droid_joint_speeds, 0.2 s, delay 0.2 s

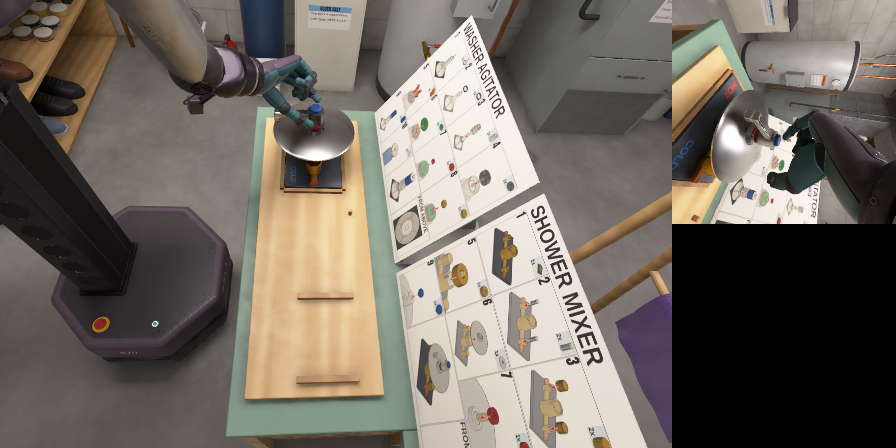R joints 42 76 26 114 -49 -43 -90, 527 3 163, 76 -16 -63, 20 98 0, 37, tips 15 11 125, 15 83 126, 7 44 74, -10 40 66, -21 39 60. Torso joints 901. Base. Camera 506 -571 668, 10 53 -84, 100 -4 9

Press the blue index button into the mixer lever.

[0.08, -0.32, 0.05, 0.42, 0.13, -0.09, -0.07, 0.25, 0.000, 0.000, 0.000, -0.010, -0.025, 0.011, 0.000, 0.000, 0.000, 0.000, 0.000, 0.000, 0.000, 0.000, 0.000, 0.001, 0.000, 0.000, 0.00]
